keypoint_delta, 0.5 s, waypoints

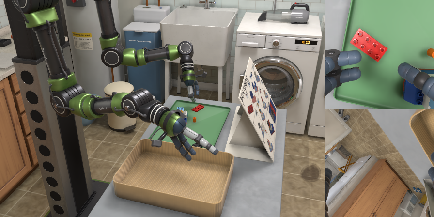R 88 618 838, 68 69 -23, -38 60 70, 126, tips 0 -75 146, 12 74 147, -12 74 147. L 127 807 1521, 23 97 -4, -19 1 -98, 43, tips 0 30 130, 12 -29 131, -12 -30 131. Base. Camera 1676, -2 49 87, 100 3 0

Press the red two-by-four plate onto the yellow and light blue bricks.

Rt500500500i500500500m500500500 L541508512499505528398507492t500500500i500500500m500500500 B500500500
